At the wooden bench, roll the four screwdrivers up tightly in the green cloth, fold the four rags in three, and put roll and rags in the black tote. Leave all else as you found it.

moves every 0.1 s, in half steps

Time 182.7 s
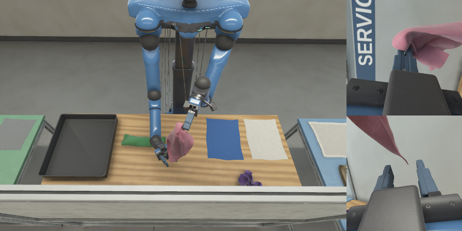C558 R503753334545453424414500449044e472757455 L518684348465525410509597524002e553741432

R502482498
R500490498
hold
hold
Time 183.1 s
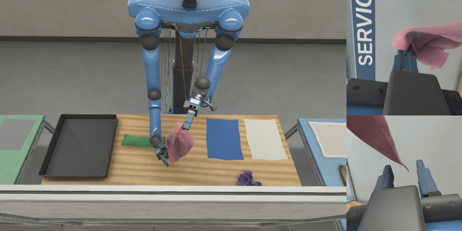C558 R503750333545453424414500449044e472757455 L518684348465525410509597524002e553741432

hold
R500498502500500500486
R500498502500500500472
hold
hold
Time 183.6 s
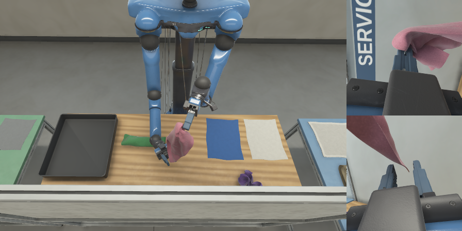C558 R503750333545453424414500449026e472757455 L518684348465525410509597524002e553741432

hold
hold
hold
R500498502500500500484
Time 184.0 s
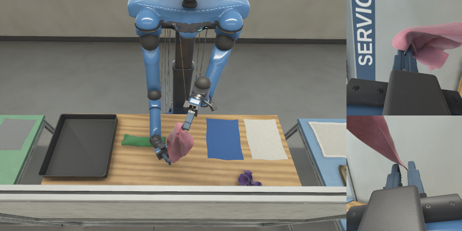C558 R503750333545453424414500449009e472757455 L518684348465525410509597524002e553741432

hold
hold
hold
hold
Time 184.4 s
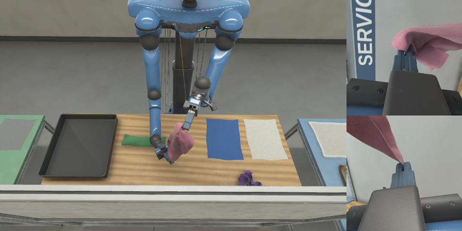C558 R503750333545453424414500449002e472757455 L518684348465525410509597524002e553741432

hold
hold
R500498500
hold
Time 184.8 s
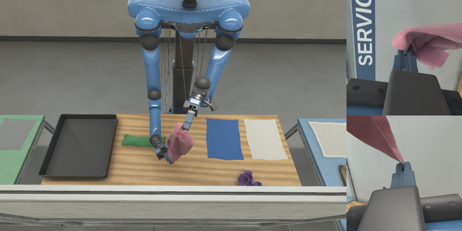C558 R503750333545453424414500449002e472757455 L518684348465525410509597524002e553741432

hold
hold
hold
hold
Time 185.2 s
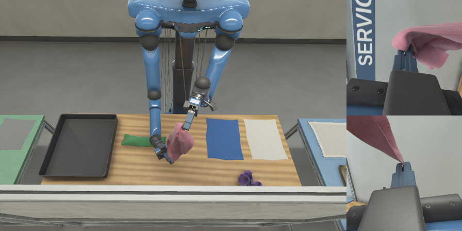C558 R503750333545453424414500449002e472757455 L518684348465525410509597524002e553741432

hold
hold
hold
hold
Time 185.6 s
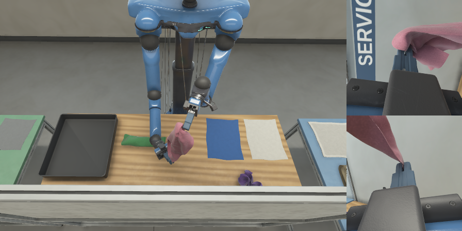C558 R503750333545453424414500449002e472757455 L518684348465525410509597524002e553741432

hold
hold
R494494502498500506500 L508502502
R488486504498500512500 L520508502500502500500
R478474506498500520500 L536518502498504500500
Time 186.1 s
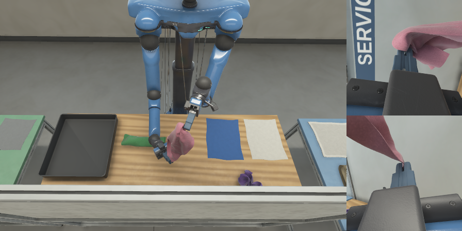C558 R502748334547455424414496449002e471758456 L520685348465526410509597524002e554741433

R470464508496500528500 L548524502498506500500
R470460510494500532500 L552528502498506502500
R474460510494500532500 L552530502498506502500
R478460508496502532500 L548532504498504500500
